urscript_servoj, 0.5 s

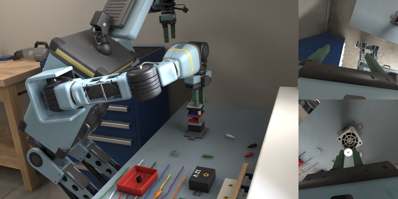R joints 134 6 -86 79 -82 97 -79, 526 30 146, 0 0 -100, 45 89 0, 25. L joints 58 125 9 113 -45 105 -155, 309 417 342, 0 0 -100, 0 -100 0, 110. Torso joints 284. Base. Camera 783 -1174 599, -34 88 -33, 94 33 -9
servoj([2.3337, 0.1002, -1.4952, 1.3753, -1.4293, 1.6868, -1.3830]) # right
rq_move(197) # right
servoj([1.0040, 2.1857, 0.1654, 1.9772, -0.7799, 1.8276, -2.7030]) # left
rq_move(0) # left
set_torso([0.284])
set_base([0.000, 0.000, 0.0000])

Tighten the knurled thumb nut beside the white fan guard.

servoj([2.3602, 0.0967, -1.5324, 1.3681, -1.3965, 1.6666, -0.2728]) # right
rq_move(221) # right
